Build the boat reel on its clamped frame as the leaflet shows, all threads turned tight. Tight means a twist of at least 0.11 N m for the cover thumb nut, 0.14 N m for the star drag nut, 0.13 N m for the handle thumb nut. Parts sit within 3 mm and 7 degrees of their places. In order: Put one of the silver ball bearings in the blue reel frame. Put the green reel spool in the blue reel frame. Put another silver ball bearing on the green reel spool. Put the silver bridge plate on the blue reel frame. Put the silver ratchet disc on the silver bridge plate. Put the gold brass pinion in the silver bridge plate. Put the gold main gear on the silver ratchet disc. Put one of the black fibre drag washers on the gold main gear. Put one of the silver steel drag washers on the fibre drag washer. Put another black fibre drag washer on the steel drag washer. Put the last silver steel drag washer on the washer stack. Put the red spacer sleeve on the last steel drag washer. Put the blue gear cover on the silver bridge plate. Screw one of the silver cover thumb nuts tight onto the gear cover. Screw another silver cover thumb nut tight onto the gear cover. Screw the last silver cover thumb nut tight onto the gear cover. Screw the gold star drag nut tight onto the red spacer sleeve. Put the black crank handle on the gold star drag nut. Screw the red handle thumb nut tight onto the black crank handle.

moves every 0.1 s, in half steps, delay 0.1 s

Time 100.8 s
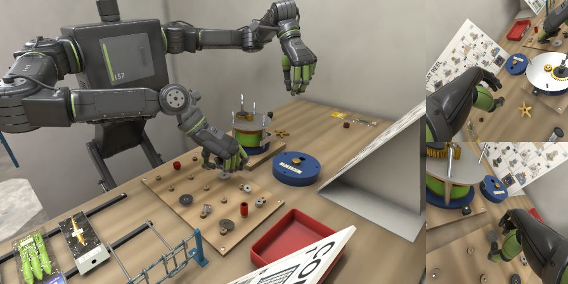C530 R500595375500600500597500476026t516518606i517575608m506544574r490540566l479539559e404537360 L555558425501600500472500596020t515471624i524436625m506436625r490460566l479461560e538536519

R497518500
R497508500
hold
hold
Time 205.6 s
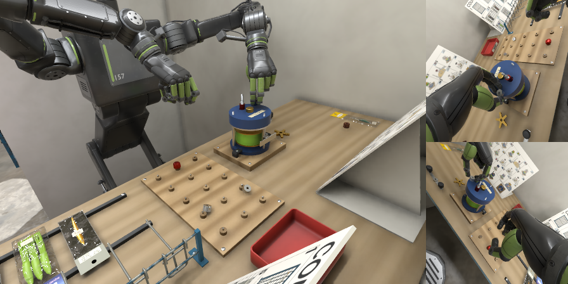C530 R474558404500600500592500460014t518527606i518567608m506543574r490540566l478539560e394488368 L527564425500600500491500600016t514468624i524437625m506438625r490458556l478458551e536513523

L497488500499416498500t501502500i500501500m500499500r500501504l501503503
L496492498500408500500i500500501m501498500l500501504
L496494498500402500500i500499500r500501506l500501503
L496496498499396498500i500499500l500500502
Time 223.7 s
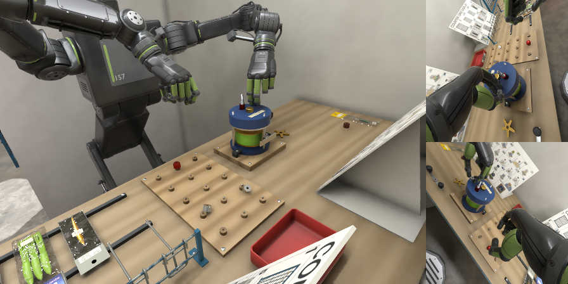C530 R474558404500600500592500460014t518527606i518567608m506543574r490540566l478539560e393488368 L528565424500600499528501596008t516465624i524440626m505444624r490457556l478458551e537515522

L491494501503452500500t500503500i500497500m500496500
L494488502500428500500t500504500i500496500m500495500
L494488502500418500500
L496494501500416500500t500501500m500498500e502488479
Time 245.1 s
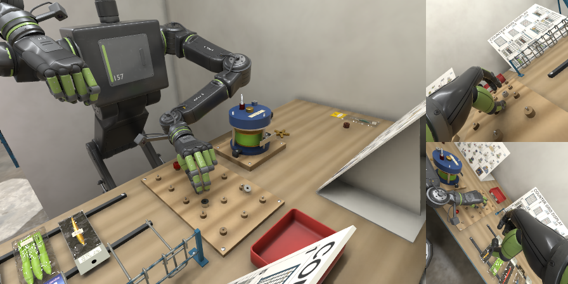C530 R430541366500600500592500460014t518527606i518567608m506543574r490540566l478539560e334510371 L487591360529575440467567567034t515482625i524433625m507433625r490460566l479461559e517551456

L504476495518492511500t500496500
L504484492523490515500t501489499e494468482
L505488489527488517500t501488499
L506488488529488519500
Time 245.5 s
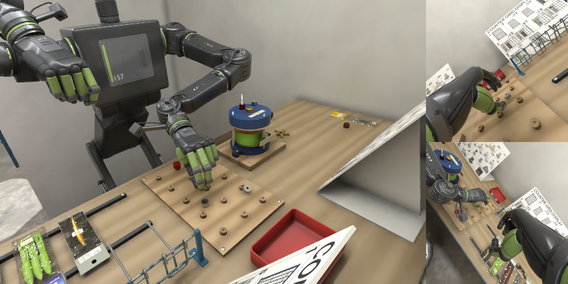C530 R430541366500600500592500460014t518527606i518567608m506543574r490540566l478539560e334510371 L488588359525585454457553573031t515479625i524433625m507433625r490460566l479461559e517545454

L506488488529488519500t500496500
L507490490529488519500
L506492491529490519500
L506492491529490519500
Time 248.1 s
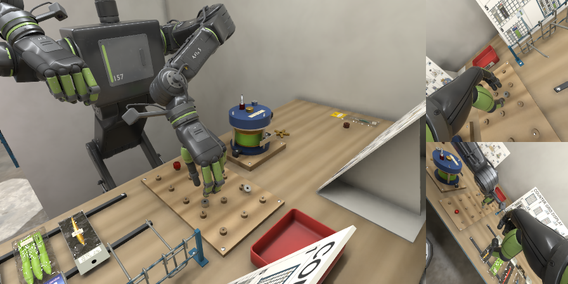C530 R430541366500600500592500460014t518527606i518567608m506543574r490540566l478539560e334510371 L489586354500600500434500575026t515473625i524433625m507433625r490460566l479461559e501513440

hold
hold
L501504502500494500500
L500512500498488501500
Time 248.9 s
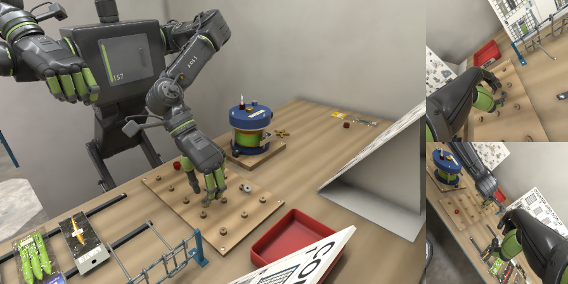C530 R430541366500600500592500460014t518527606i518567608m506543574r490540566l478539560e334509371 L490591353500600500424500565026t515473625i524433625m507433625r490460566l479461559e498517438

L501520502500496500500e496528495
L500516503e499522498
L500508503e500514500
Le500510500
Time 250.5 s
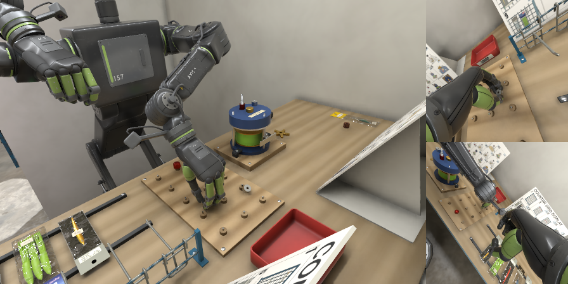C530 R430541366500600500592500460014t518527606i518567608m506543574r490540566l478539560e334510371 L489595353500600500422500563008t516464624i525442625m506442625r490460563l479461557e498524437

L501476504m500512494r500500497l500500498e508506504
L501476502r500500497l500500498e502498503
L500482503e502500503
L500484503r500499497l500499498e502500503
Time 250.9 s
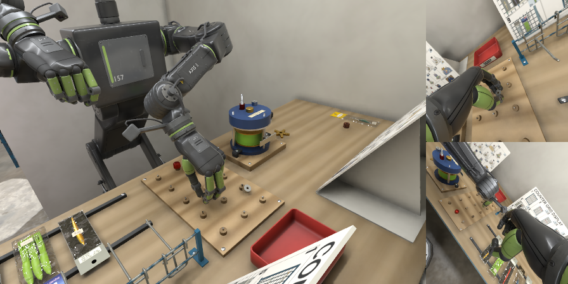C530 R430542366500600500592500460014t518527606i518567608m506543574r490540566l478539560e334510371 L490590353500600500422500563008t516465624i524442625m506442625r491460560l479461554e500524438

hold
hold
Lt501479491r499499499l500499499
R500500503 L501494504500496500500
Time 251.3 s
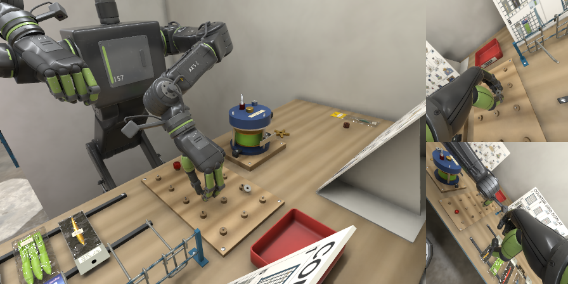C530 R430541366500600500592500460014t518527606i518567608m506543574r490540566l478539560e334510371 L489589353500600500422500563008t516465624i524442625m506442625r491459557l479460552e500524438

R500508503499500498500 L509478513500484500500e501498502
R498514504 L519460526500470500500r500499499l500499499e509502506
R498510504 L531442539498454501500e515506507
Re497504500 L539428551500440500500e509496509
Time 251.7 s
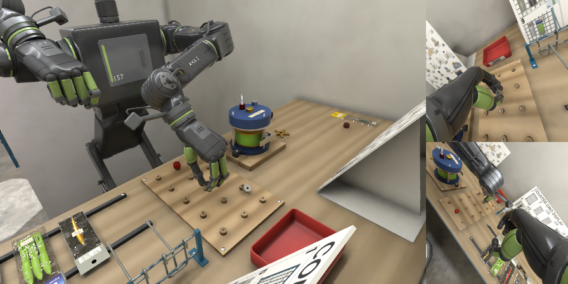C530 R429544366500600500592500460014t518527606i518567608m506543574r490540566l478539560e333511371 L492584356500600500413500549008t516465623i524442625m506442625r490458556l478458551e501524439

L546422556500434500500
L545422559500430500500
L547428562500428500500t500479492r500499500
R501498504 L551440567503426500500e502470506
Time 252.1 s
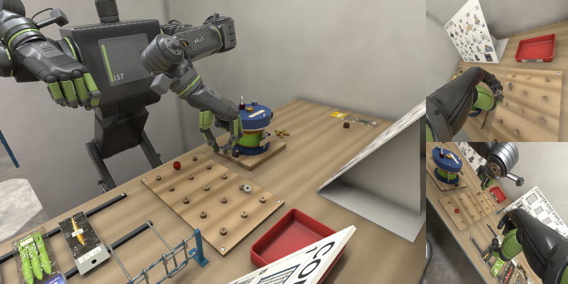C530 R429544366500600500592499460014t518527606i518567608m506543574r490540566l478539560e333511371 L502567368500600498400500502008t516465623i524442625m506442625r490458556l478458551e504521441

L557454572503430500500e512462516
L562466579502432499500e519450526
L566480583500430500500e521444529
L564492582500430500500e520452530
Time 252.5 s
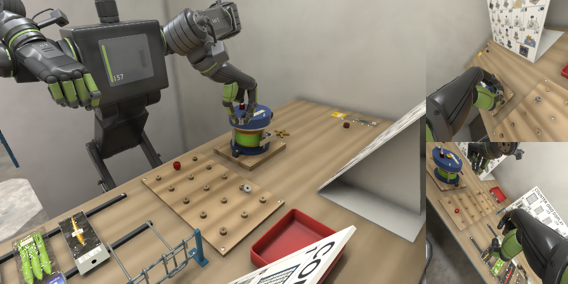C530 R430544366500600500592500460014t518527606i518567608m506543574r490540566l478539560e333511371 L514559383500600499413500451008t515465624i524443625m506442625r490457556l478458551e507512445

L562502579500436500500e520462528
L557508572501446502500e520470530
L545510559501456502500e515478524
L532510544500468500500e509486513
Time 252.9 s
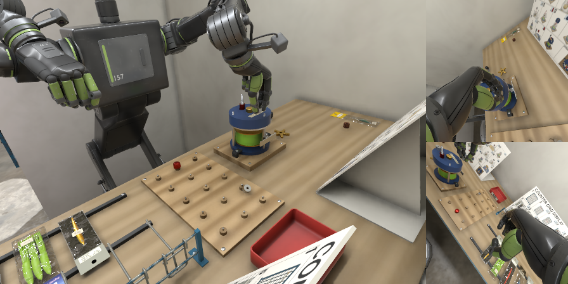C530 R430544366500600500592499460014t518527606i518567608m506543574r490540566l478539560e333511371 L527560399500600499442499418008t515465624i524443625m506442625r490457556l478458551e512503453

L516506523502482499500
L506500508
hold
L500498503
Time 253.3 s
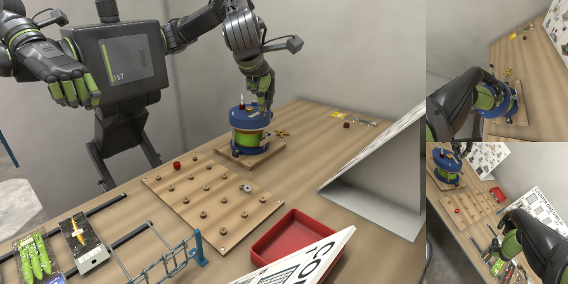C530 R430544366500600500592499460014t518527606i518567608m506543574r490540566l478539560e333511371 L530561403500600500452500412008t515465624i524443625m506442625r490457556l478458551e514502454

hold
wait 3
L502498503
L505498504
L504500502t499479492i498511496
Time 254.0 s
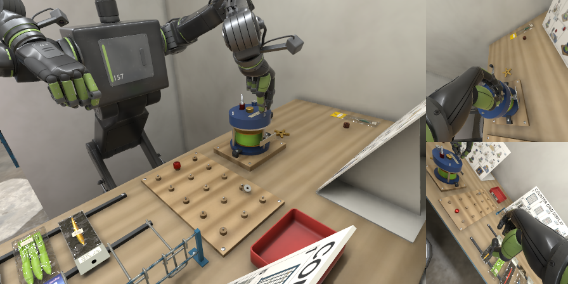C530 R430544366500600500592499460014t518527606i518567608m506543574r490540566l478539560e333511371 L530561403500600500452500412008t515465624i524443625m506442625r490457556l478458551e514502455

L501502502
L500510503
L500518503
Lt502478491
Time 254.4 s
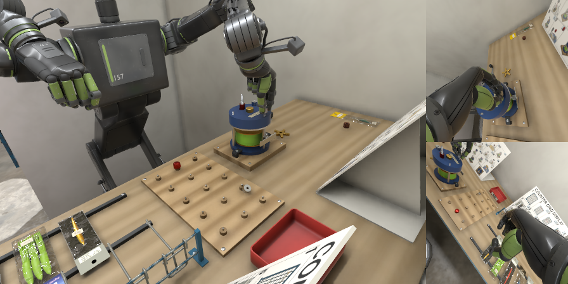C530 R430544366500600500592499460014t518527606i518567608m506543574r490540566l478539560e333511371 L530563403500600500452500412008t514465624i524444625m506442625r490457556l478458551e514503454

L500508503
hold
hold
L501504502
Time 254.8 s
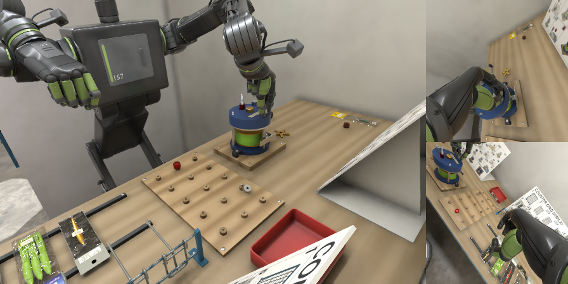C530 R429544366500600500592499460014t518527606i518567608m506543574r490540566l478539560e333511371 L530563403501600500452500412007t514465624i524444624m506442625r490457556l478458551e514503454

L501502502
L501502502
L501502502
L501500502
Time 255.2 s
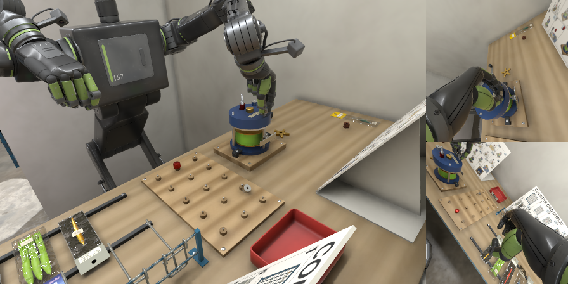C530 R430544366500600500592499460014t518527606i518567608m506543574r490540566l478539560e333511371 L531563403501600500452500412008t514465623i524444625m506442625r490457556l478458551e514503454

L501496504
hold
L500498507
L497498507
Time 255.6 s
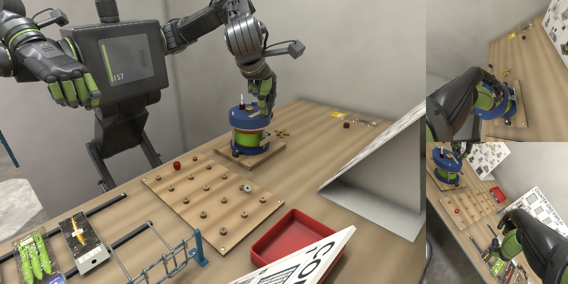C530 R430544366500600500592499460014t518527606i518567608m506543574r490540566l478539560e333511371 L531564403500600500452500412008t514465623i524444625m506442625r490457556l478458551e514503454

L496498505t503478491
L495498504
L494498502
L496498501
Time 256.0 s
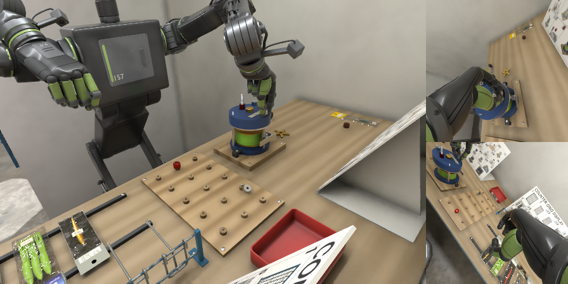C530 R430544366500600500592499460014t518527606i518567608m506543574r490540566l478539560e333511371 L530564403501600500452500412008t515465623i524443625m506442625r490457556l478458551e514503455

L497498500
L500498500
L503498500
L504500502
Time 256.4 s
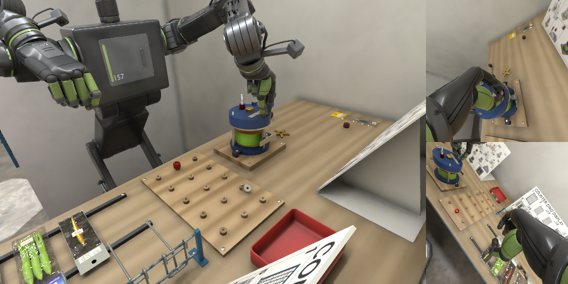C530 R430544366500600500592499460014t518527606i518567608m506543574r490540566l478539560e333511371 L530564403500600500452500412007t515465623i524443625m506442625r490457556l478458551e514503454

hold
L501500504
L498500504
L498502504
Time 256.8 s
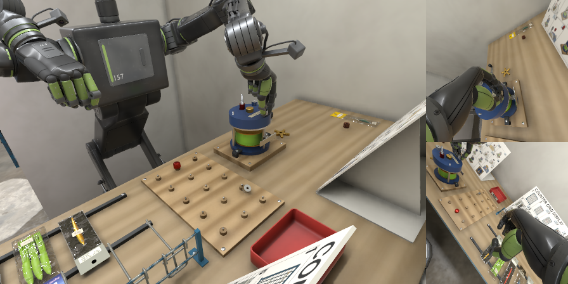C530 R429544366500600500592499460014t518527606i518567608m506543574r490540566l478539560e333511371 L531564403500600500452500412007t515465623i524443625m506442625r490457556l478458551e514503454

L498502504
hold
L498500504
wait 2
L500500503498506501500t501481494m499511495
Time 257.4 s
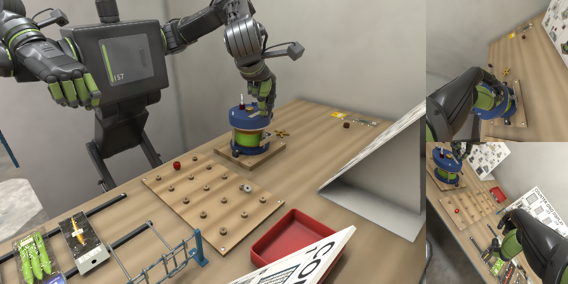C530 R430544366500600500592499460014t518527606i518567608m506543574r490540566l478539560e333511371 L531564403501600500452500412008t516465623i524443625m506442625r490457556l478458551e514504454

L501500504500514503500t500483494i497510496m500510495
L499500506500524503500t500484494i498509496
L500500503500538500500t500485495i498509497m500509496
L500498503500568500500t499485495i498508497m499508496e515470534
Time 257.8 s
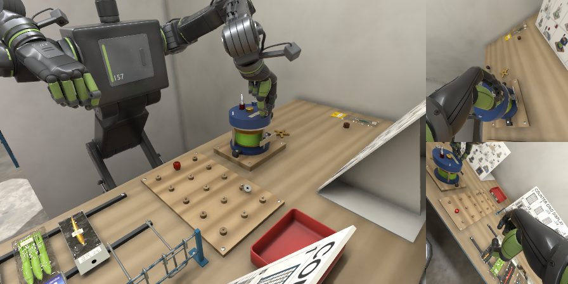C530 R430544366500600500592499460014t518527606i518567608m506543574r490540566l478539560e333511371 L531564403499600500443500418008t516466624i524443625m507442624r490457556l478458551e515503456

L500498503498596501500
L500498503498608501500t499486495
L500498503500608500500e538478579
L500498503500610500500
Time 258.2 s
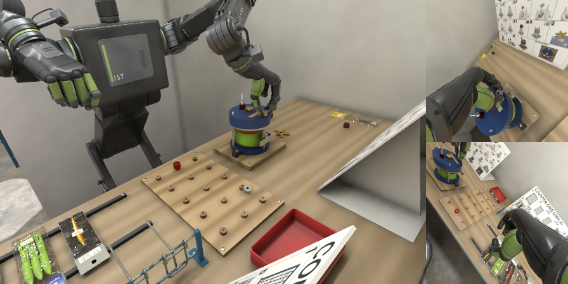C530 R429544366500600500592499460014t518527606i518567608m506543574r490540566l478539560e333511371 L531565403499600500405499468008t516466624i524443625m506442624r490457556l478458551e521496467

L500498503500610500500m500507497e543500593
L502498503498610501500
L502498503498608501500t499487496e537524592
L502500503500600500500
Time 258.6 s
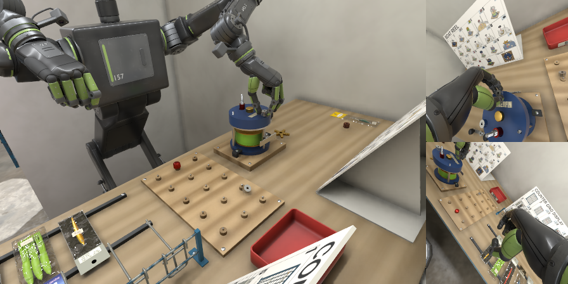C530 R430544366501600500592499460014t518527606i518567608m506543574r490540566l478539560e333511371 L530565403499600500412499548008t516466624i523443625m506442624r490457556l478458551e530496486

L502500503500592500500
L502500503498584501500
L504500505498578501500
L502500503498574501500
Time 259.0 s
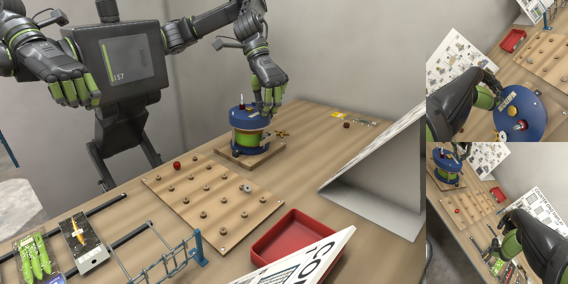C530 R430544366500600500592499460014t518527606i518567608m506543574r490540566l478539560e333511371 L530564403500600500465500594008t515466624i523443625m506442624r490457556l478458551e535503500

L502502503500572500500
L502502503501574502500
L502502503501576502500
L502502503501582502500
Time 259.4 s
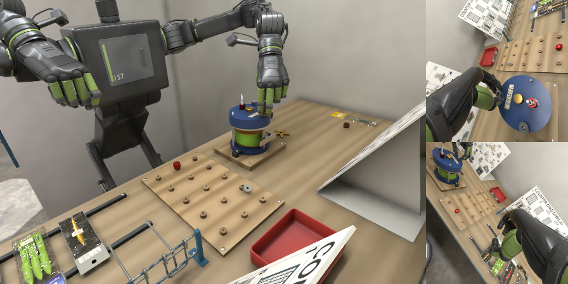C530 R430544366500600500592499460014t518527606i518567608m506543574r490540566l478539560e333511371 L530564403500600500520500598008t515466624i523443625m506442624r490457556l478458551e538512501

L502502503501592502500
L502502503501600502500t498486496e487528418
L502502503501606502500
L501504504501610502500
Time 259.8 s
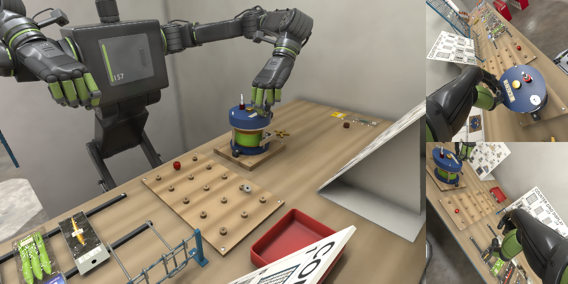C530 R430544366500600499592499460014t518527606i518567608m506543574r490540566l478539560e333511371 L531564403500600499577500564008t515466624i523443625m506442624r490457556l478458551e537520489

L500502503501610502500e445506377
L500502503503594500500
L498500504503550500500
L498502504503516500500
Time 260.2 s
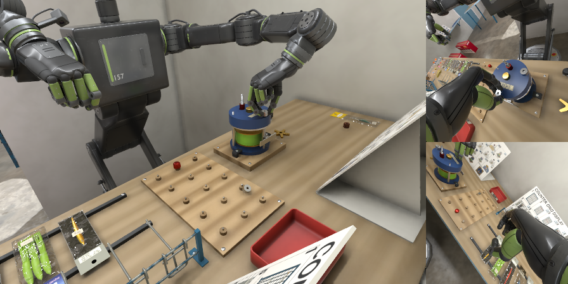C530 R430544366500600500592500460014t518527606i518567608m506543574r490540566l478539560e333511371 L531564403499600499600500492008t515466624i523443625m506442625r490457556l478458551e527521465

hold
hold
L501502502502492499500t499491497i499504499m500504498
L503500500502476499500t500498500i500501500m500501500
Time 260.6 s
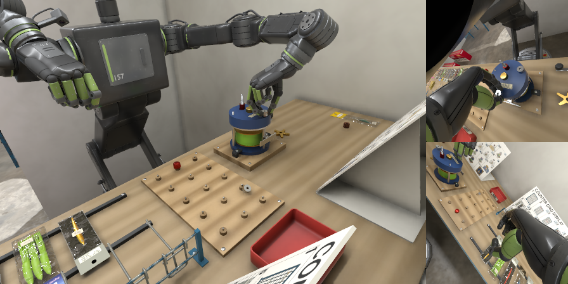C530 R430544366500600500592499460014t518527606i518567608m506543574r490540566l478539560e333511371 L531564403499600499599501485008t514466624i523444625m506443624r490457556l478458551e526521462

L504496499502440499500t500502500i500498500m500498500e534498557
L506492501502404499500t500504500i500497500m500497500
L505486504499386498500t500504500i499497500m500496500e552484623
L504484505499384498500i499499499e537474622
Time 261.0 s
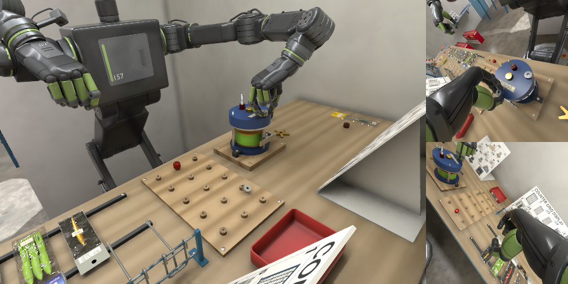C530 R429544366501600500592499460014t518527606i518567608m506543574r490540566l478539560e333511371 L531564403500600500597500525014t514468624i524439626m506440625r490457556l478458551e532521474

L501488504498392501500m500499500e522476602
L500492503498398501500e511470586
L500494503497406500500i500502499e503462565
L500498503497416500500i500501500e495452544
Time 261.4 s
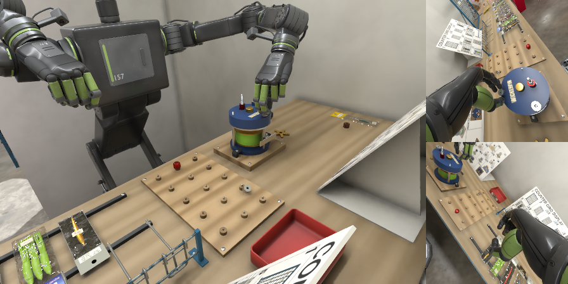C530 R430544366500600499592499460014t518527606i518567608m506543574r490540566l478539560e333511371 L532562403500600501549499587018t514471625i523438625m506437625r490457556l478458551e538515496

L500496503497422500500
L500496503498424501500i500499501r500501501l500501501
L497496502498424501500i500499500r500501502
L497496502500426500500i500499500m500499500l501502503
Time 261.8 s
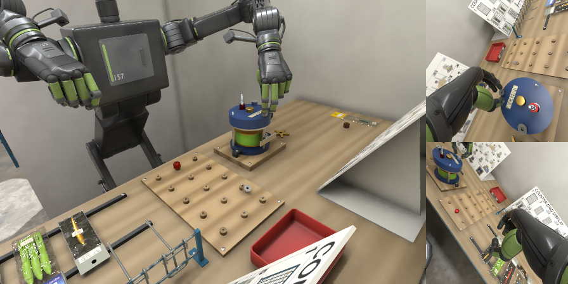C530 R430544366500600500592499460014t518527606i518567608m506543574r490540566l478539560e333511371 L532562404500600500491500600018t514471625i523438625m506438625r490457556l478458551e536505502

L498496501500420500500i500499500r500501506l501502503e486474468
L497496500499412498500i500498501l501501506
L497498500499404498500t501500500r500501503l500501504
L497496500500396500500m501499500r500500502l500500504e467466413
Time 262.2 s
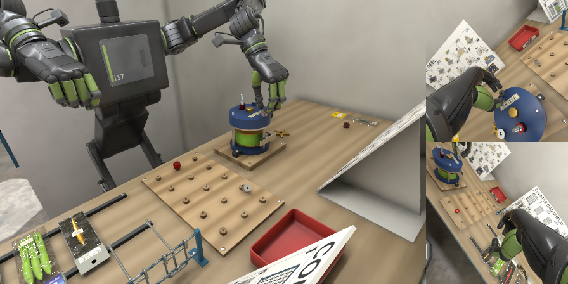C530 R430544366500600500592500460014t518527606i518567608m506543574r490540566l478539560e333512371 L531562404499600500437500577019t514471625i523437625m506437625r490459562l479461555e533498496

L497498500500388500500r500500502
L497498500500384500500e453486398
L497502502500386500500r500500502
L497504502501386502500e455514407
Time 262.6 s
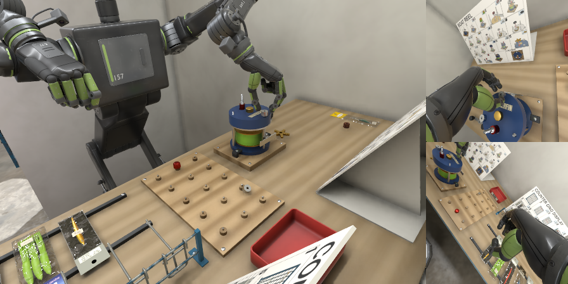C530 R430544366500600500592500460014t518527606i518567608m506543574r490540566l478539560e333511371 L531562403499600499400500507020t515471625i523436626m507436625r490459564l479461559e525493477

L497508502501384502500
L497512502501386502500
L497514502501396502500
L498506504501440502500
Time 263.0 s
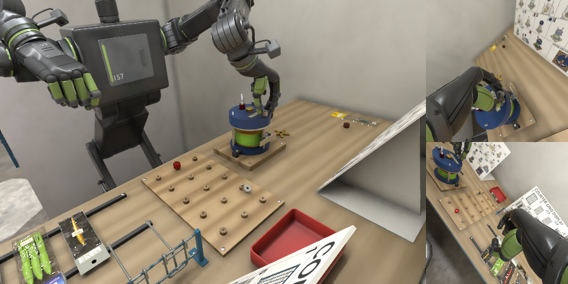C530 R430544366500600500592499460014t518527606i518567608m506543574r490540566l478539560e333511371 L531564403500600499430499429020t515471625i523436626m507436625r490459566l479461559e517499459

L498500504500480500500
hold
L500500503500500500500
hold
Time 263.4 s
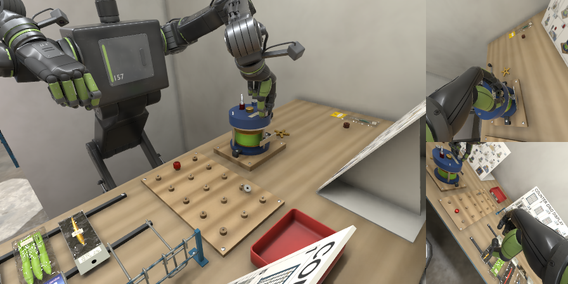C530 R430544366500600500592499460014t518527606i518567608m506543574r490540566l478539560e333511371 L530564403500600499452499412020t515471625i523436626m507436625r490459566l479461559e515503455

hold
hold
L501498504500502500500t500498500i500502500
L501496504500506500500t500494500i500506500m500504501
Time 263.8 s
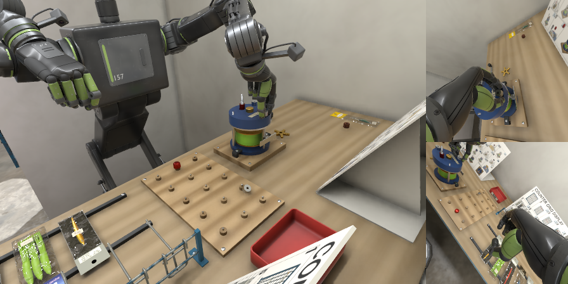C530 R430544366500600500592499460014t518527606i518567608m506543574r490540566l478539560e333511371 L531565403500600500452500412020t515471625i523436626m507436625r490459566l479461559e514504454

L501496504500512500500i500506500
L500498503500524500500t500495500i500505500m500505500e501484512
L501498504500538500500t500496499i500503499m500501499
L501498504500566500500t500490497i499505498m499503498r500500498l500500499
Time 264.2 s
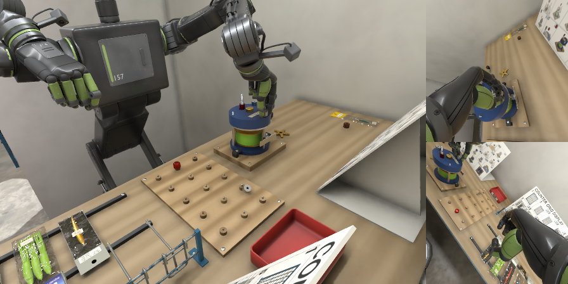C530 R430544366500600500592499460014t518527606i518567608m506543574r490540566l478539560e333511371 L531565403500600500443500418012t515467625i524440626m507440626r490459566l479461559e515502456

L501498504498594501500t501485494i499507497m499505497r500500497l501500497
L502496506498608501500t500484494i499507497e536466573
L502496506500610500500i499507497r500500497l501500497
L504496505500612500500m500505498r500500497
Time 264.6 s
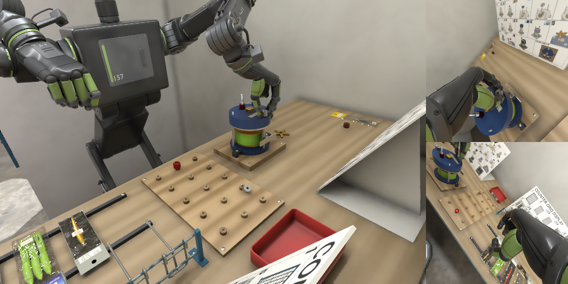C530 R429544366501600500592499460014t518527606i518567608m506543574r490540566l478539560e333511371 L530565403499600500406499467009t516465624i524442625m506441624r490459563l479461557e521496467

L505496506500610500500l500500498e542500595
L506496505499610498500r500500497l500500498e539510598
L506496505499608498500e537524595
L506496505500600500500r499499497l500499498e532532581
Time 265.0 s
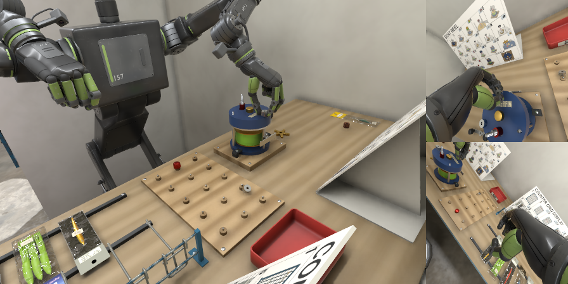C530 R429544366500600500592499460014t518527606i518567608m506543574r490540566l478539560e333511371 L530565403499600501412499548009t516465624i524442625m506441624r491460560l479460554e529496486

L508496504498590501500e524532564
L508496504498584501500e518532549
L508498504498578501500i498508497m500504498r500499499l500499499e514534532
L508498504498574501500e516548518
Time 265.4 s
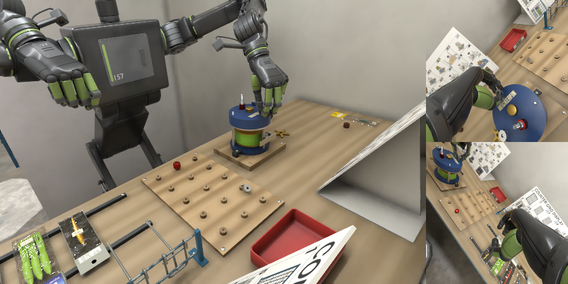C530 R430544366500600500592499460014t518527606i518567608m506543574r490540566l478539560e333511371 L530565404499600501464499593009t517465624i524441625m506441624r490459557l478459552e535502500

L507498503498574501500
L508498501500576500500t498486495r500499499l500499499
L507498503500576500500
L507500503500580503500
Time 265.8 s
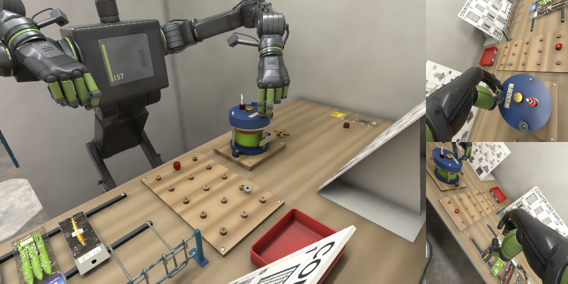C530 R430544366500600500592499460014t518527606i518567608m506543574r490540566l478539560e333511371 L531565403500600500520500598009t517464624i524441625m506441624r490458556l478458551e538512501

L506500501500592503500
L506500501501600502500e485522412
L504500499501606502500
L502500499501610502500
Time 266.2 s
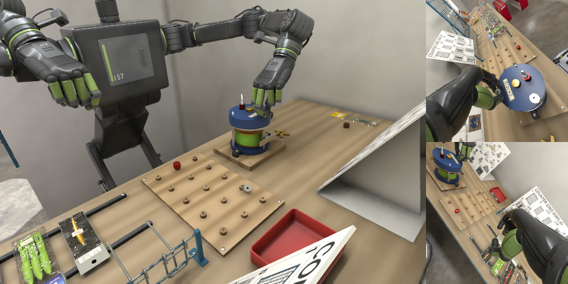C530 R430544366500600499592499460014t518527606i518567608m506543574r490540566l478539560e333511371 L531565403500600500577500564008t516463624i524441625m506440625r490457556l478458551e537519488

L500500500501610502500
L498498501501594502500
L497498502501552502500
hold
